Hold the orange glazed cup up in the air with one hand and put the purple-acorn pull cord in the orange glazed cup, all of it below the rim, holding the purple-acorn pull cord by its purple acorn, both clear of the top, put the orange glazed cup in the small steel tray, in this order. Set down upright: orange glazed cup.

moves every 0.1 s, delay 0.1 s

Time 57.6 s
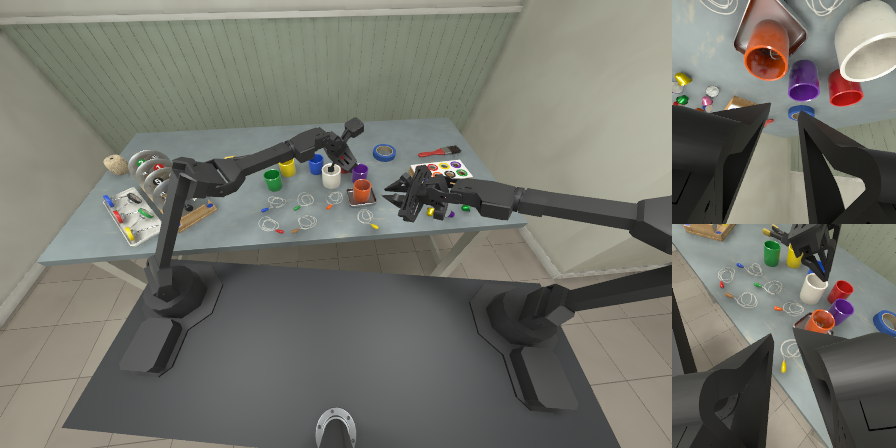C554 R536621366441561553547474584020 L513631412549576543438496578027

done
